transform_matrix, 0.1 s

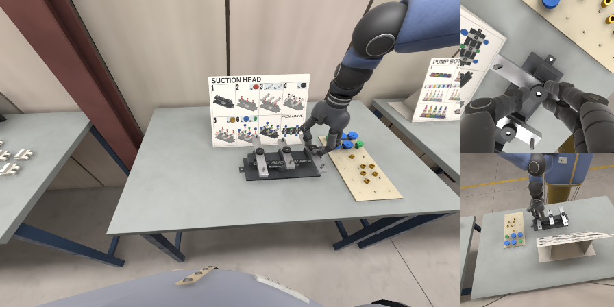R 603 -228 128, 0 0 -100, -72 -70 0, 20, tips 0 -22 177, 15 21 178, -15 20 178. Base. Camera 133 6 577, 65 11 -76, 16 -99 0
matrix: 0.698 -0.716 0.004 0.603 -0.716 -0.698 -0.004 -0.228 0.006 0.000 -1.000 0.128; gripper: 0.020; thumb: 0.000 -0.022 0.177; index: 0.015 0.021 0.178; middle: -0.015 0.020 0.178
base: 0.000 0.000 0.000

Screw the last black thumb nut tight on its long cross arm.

matrix: 0.328 -0.945 0.001 0.603 -0.945 -0.328 -0.005 -0.228 0.005 0.001 -1.000 0.128; gripper: 0.005; thumb: 0.000 -0.012 0.174; index: 0.015 0.016 0.176; middle: -0.015 0.014 0.176
